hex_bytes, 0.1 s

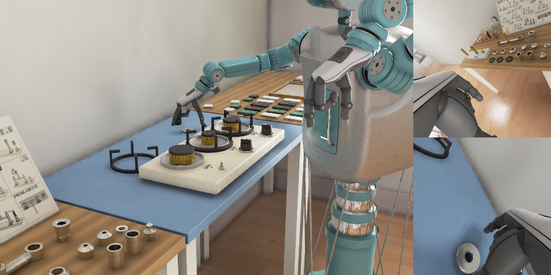R -84 590 1890, -1 100 0, -99 -1 -12, 69, tips 15 -10 123, 16 105 124, 7 43 74. L 231 285 939, 0 100 0, 87 0 49, 48, tips 15 -3 124, 15 -90 126, 6 -43 74. Base. Camera 628, -1 33 95, 100 2 0

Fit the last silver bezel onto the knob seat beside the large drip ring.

8008008008008008004108008008008008008008008008008008008008008008007DF800800800800800800800800800800800800
